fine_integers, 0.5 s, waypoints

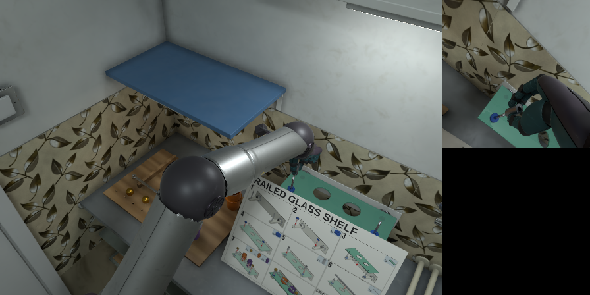R 717 -47 1109, 0 0 -100, 99 10 0, 10, tips 14 34 124, 24 58 125, 7 59 125, -10 43 56, -22 41 51. Base. Camera 24 -288 1834, 59 44 -68, 60 -80 0
71743,-4673,110870,21029,23314,-4,975,1422,3380,12402,2354,5828,12531,678,5881,12520,-1008,4318,5580,-2186,4141,5129,0,0,0

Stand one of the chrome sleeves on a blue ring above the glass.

71640,-4619,109986,21131,23211,16,0,1622,4081,12202,2280,5394,12423,661,5501,12316,-1024,4348,5557,-2131,4092,5200,-12,46,1
